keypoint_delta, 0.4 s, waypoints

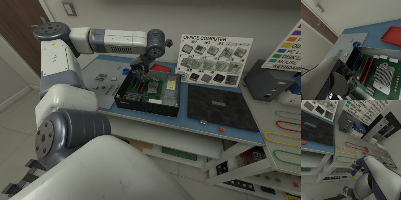R 453 321 -9, 0 100 0, 71 0 70, 37, tips 15 20 124, 24 73 125, 6 73 125, -10 40 66, -22 39 60. L -42 355 496, 0 100 -1, 68 -1 -73, 5, tips 15 -33 124, 15 -61 125, 7 -45 63, -10 -43 56, -22 -42 51. Base. Head 45 48. Camera 507, 0 74 67, 100 0 0

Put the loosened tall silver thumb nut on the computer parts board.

R500500501497500496503500502t500500500i500500500m500500500r500500500l500500500 L436501491480500497518500501t501486496i502512495m500500500r500500500l501501500 B500500500 E499500
